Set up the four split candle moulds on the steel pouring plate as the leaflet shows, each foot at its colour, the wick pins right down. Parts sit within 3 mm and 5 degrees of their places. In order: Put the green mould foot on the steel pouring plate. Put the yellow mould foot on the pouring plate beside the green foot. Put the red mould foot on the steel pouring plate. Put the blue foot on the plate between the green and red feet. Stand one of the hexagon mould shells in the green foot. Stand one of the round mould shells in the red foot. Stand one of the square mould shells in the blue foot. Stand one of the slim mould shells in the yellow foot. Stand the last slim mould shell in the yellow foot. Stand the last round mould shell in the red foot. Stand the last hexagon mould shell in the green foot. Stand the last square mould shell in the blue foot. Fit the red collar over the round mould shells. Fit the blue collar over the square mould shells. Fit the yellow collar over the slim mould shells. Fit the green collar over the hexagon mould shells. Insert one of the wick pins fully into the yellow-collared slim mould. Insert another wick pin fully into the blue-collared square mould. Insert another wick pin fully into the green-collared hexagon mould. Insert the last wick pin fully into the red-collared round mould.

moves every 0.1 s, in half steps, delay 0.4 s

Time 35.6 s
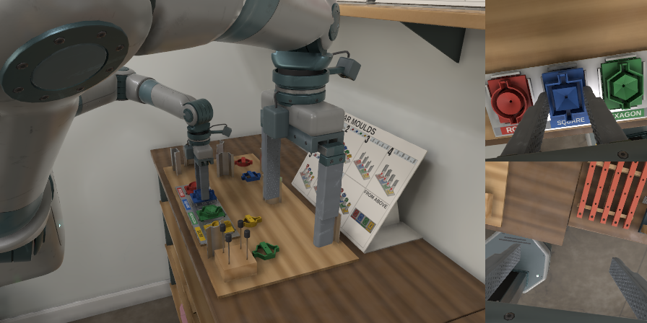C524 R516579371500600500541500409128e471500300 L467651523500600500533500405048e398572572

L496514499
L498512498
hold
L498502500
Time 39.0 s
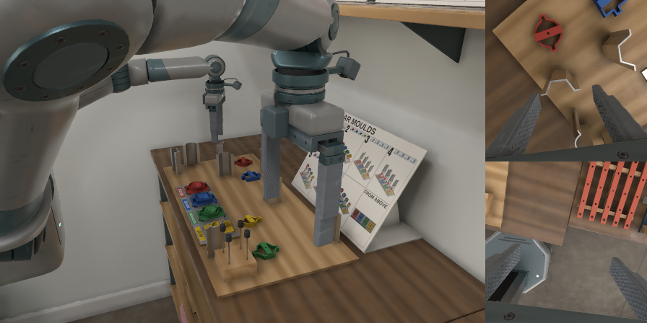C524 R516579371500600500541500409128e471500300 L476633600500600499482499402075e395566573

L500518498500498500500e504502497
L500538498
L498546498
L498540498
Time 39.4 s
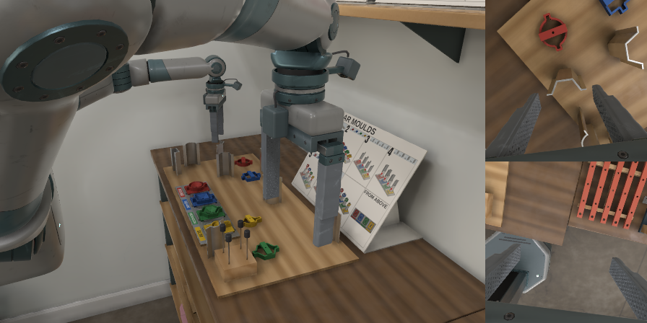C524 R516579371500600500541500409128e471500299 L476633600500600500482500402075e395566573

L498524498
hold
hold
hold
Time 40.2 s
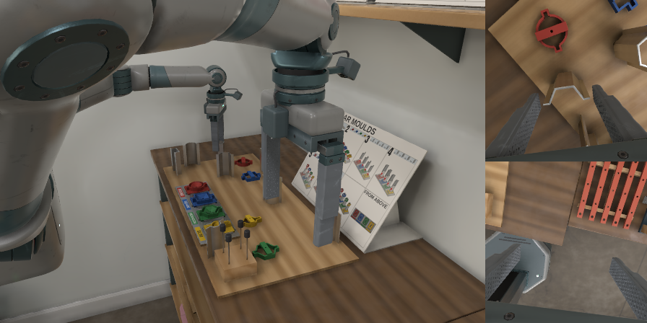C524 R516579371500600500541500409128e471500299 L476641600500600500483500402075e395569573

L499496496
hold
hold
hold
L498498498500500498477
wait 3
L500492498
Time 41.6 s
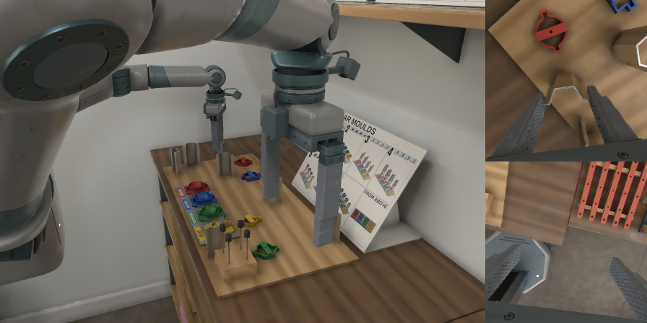C524 R516579371500600500541500409128e471500299 L476640600501600500483500402061e394569573

L496412411500528502500e491462497
L496438391500534500500e490474500
L494462379498536500500
L493482373498538500500
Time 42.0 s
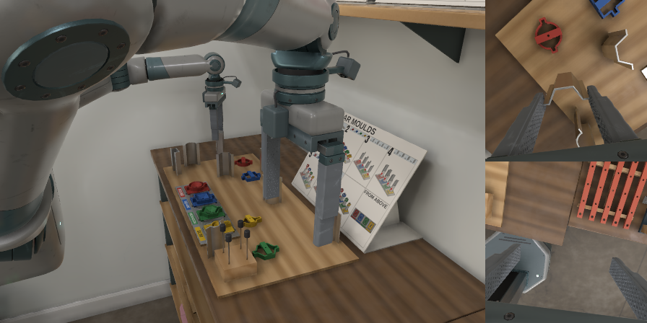C524 R516579371500600500541500409128e471500300 L476625595501600500478500402061e393561573

L493498371498540502500
L494510369498540502500
L496518369498540502500e525502493
L494524369496540501500e529502493
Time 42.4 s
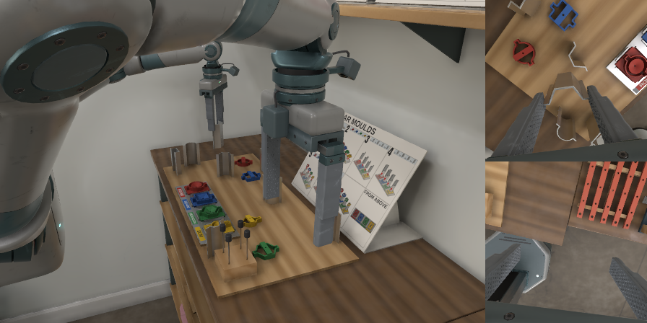C524 R516579371500600500541500409128e471500300 L475614573501600501456501410061e390558573

L495528371496540501500
L495530371498540500500
L495532373498540500500
L495532373498540500500
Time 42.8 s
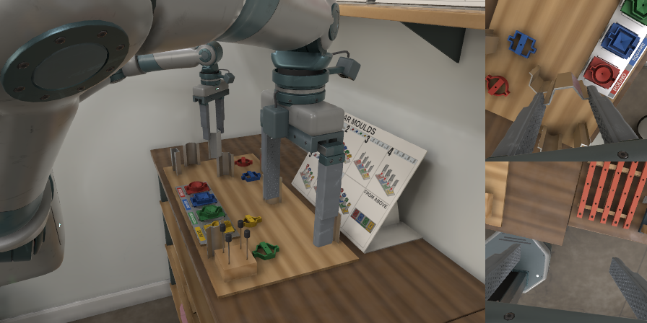C524 R516579371500600500541500409128e471501300 L475617550500600501435501424061e393558572

L495534373498540500500e563508478
L496536375498538500500
L495538381498536500500
L495540405498530500500
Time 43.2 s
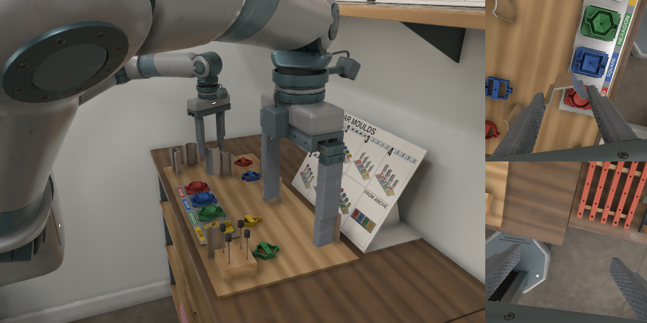C524 R516579371500600500541500409128e471500300 L474623528500600501418501443061e401560570

L496536432498522500500
L496524464
hold
hold
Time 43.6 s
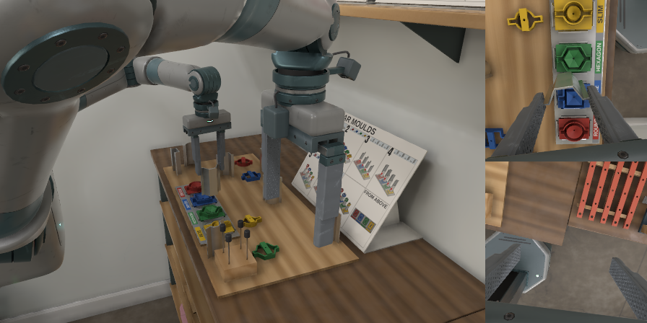C524 R516579371500600500541500409128e471500300 L474629508500600501408500460061e413562566

L498498500
hold
hold
hold
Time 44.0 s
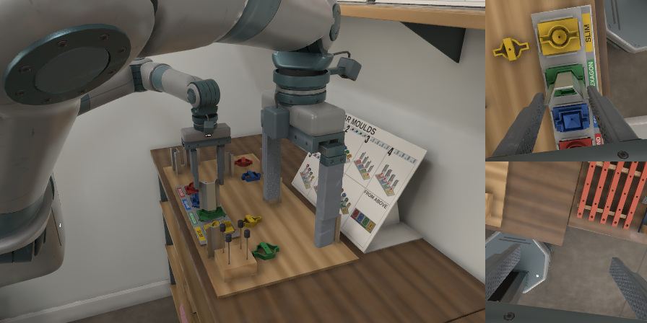C524 R517579371500600500541500409128e471500300 L474633502500600500406500467061e416564564

hold
L498500500
hold
hold
L498498500
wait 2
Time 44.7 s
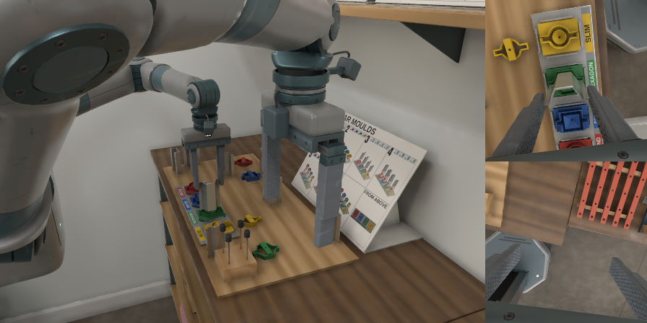C524 R516579371500600500541500409128e471500300 L474633502500600500406500467061e416564564

L498500500500502500500
L498506502
L498512502
L498518500
L498520500
L498520498
L498514498
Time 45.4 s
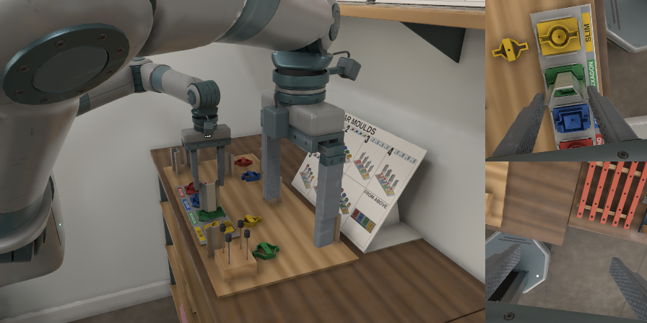C524 R516579371500600500541500409128e471500300 L474634502500600500405500468061e416564565

hold
L498500500
hold
hold
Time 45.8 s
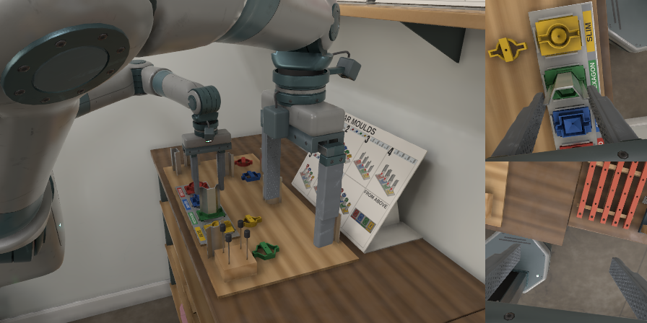C524 R516579371500600500541500409128e471500300 L474638502500600500405500468061e416567565

L498500500500500500510
L498500500500500500508
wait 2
L498484498
L499456496
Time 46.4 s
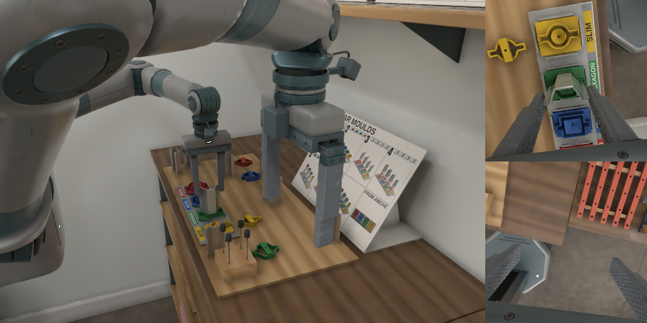C524 R516579371500600500541500409128e471500300 L474638502500600500405500468070e416567565

L506436499502504498500e505462495
L517430503500508498500e507458493
L539444515500518500500
L568466526500530500500
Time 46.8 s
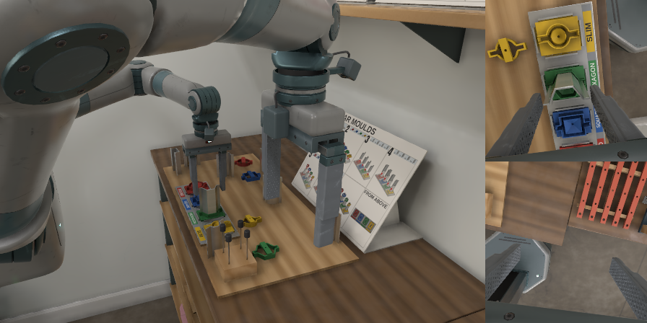C524 R517579371500600500541500409128e471500300 L474636502500600500405500468069e416565564

L592484536500540500500
L605500542500544500500
L610508545500546500500
L612512545502548498500e560508461
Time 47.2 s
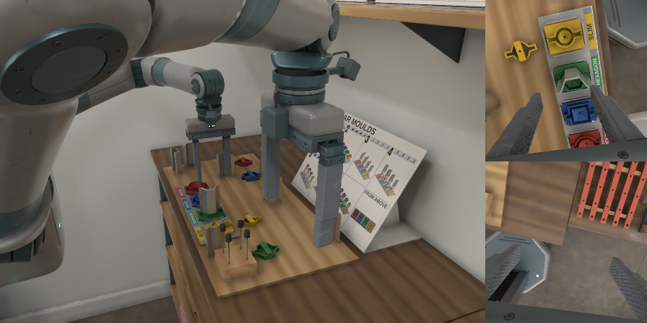C524 R516579371500600500541500409128e471500300 L481625504500600500403500477069e419559563

L609514543502548498500
L607516544502548498500
L592522538502540498500
L568532528501530496500
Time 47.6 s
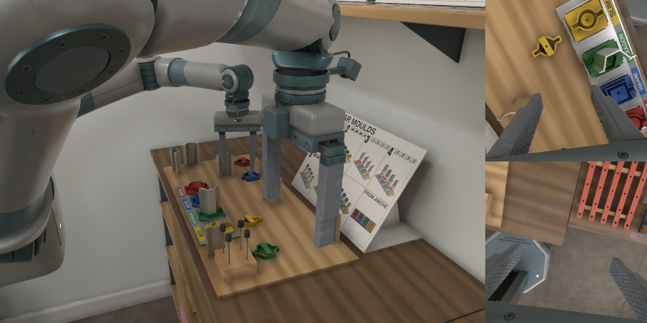C524 R517579371500600500541500409128e471500300 L503626513499600499400499510069e428561557

L540530517501518496500
L516520507
hold
hold
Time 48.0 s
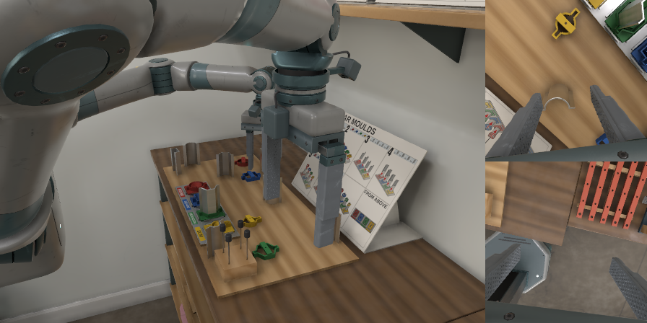C524 R517579371500600500541500409128e471500299 L517630519499600499405499531069e438564549

hold
hold
L500522502500500500488
L501542504
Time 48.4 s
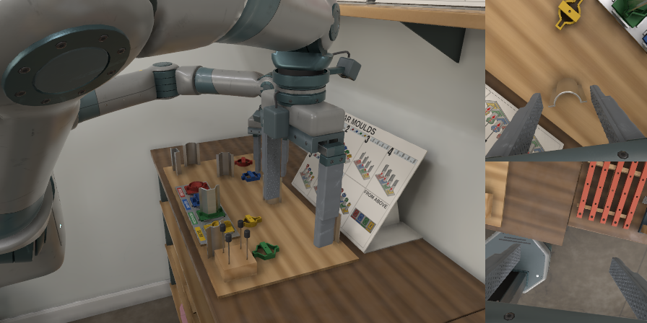C524 R516579371500600500541500409128e471500299 L520633520500600500406500534069e439566549

L499550504
L499540506e504520499
Le502508498
L498508502
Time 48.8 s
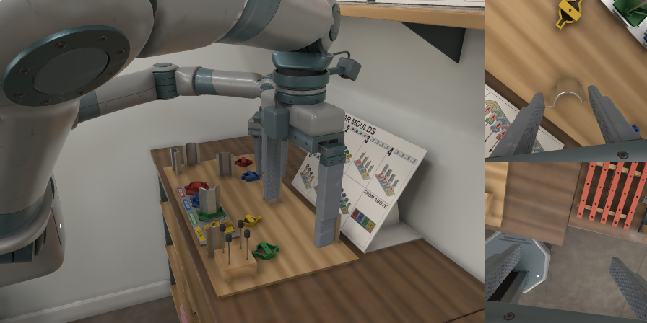C524 R517579371500600500541500409128e471500299 L520637520500600500406500534057e440568548

hold
hold
hold
L498498500500500500477
